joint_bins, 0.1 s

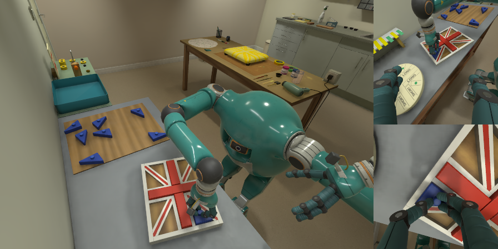R joints 131 19 -74 71 -82 95 -28, 482 135 54, 0 -1 -100, 32 -95 1, 6, tips 0 -12 144, 12 10 146, -12 11 146. L joints 10 82 85 131 -52 94 -98, 312 308 251, 51 -53 -68, -82 -54 -20, 126, tips 0 75 145, 12 -74 147, -12 -74 147. Torso joints 328. Base. Camera 746 347 709, -50 -60 -63, -80 60 5

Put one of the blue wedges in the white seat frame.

128 128 128 128 128 128 128 20 128 126 128 128 129 128 128 129 128 128 128 128 128 128 128 128 255 128 128 128 128 128 128 128 128 128 128 128 128 128
